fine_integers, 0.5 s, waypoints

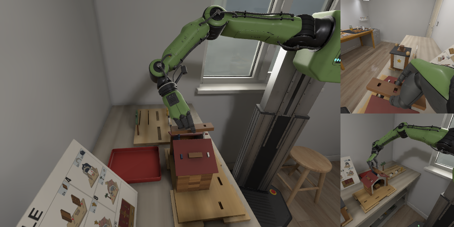R 383 -531 235, -15 46 -87, 95 32 0, 16, tips 15 24 124, 15 67 126, 7 44 66, -10 41 59. Base. Camera 830 -530 536, -85 -15 -50, -19 98 4
38273,-53072,23480,-15801,-21904,-4077,1606,1515,2414,12422,1526,6669,12558,654,4371,6578,-993,4142,5863,0,0,0

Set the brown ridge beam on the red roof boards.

38497,-52961,22347,-16104,-22042,-3976,120,1606,3272,12256,1620,5902,12374,648,4373,6570,-991,4147,5858,-2,0,4
